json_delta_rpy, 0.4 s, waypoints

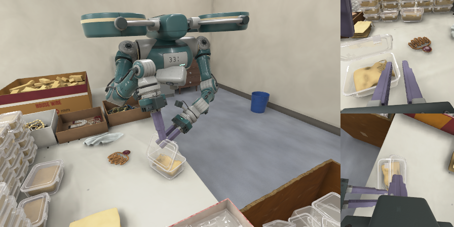R 433 -196 147, 32 9 -94, 30 -95 1, 0. L 357 -180 67, 14 -87 -47, -99 -16 -1, 22. Camera 916 -361 471, -84 34 -42, 39 92 -4

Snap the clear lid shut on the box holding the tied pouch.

{"right": {"position": {"x": -10.0, "y": 23.0, "z": -14.4}, "rotation": {"roll": 0.2, "pitch": 0.8, "yaw": 4.9}}, "left": {"position": {"x": -15.7, "y": 91.5, "z": 37.1}, "rotation": {"roll": -0.1, "pitch": 0.5, "yaw": -0.2}, "grip": 0.84}}
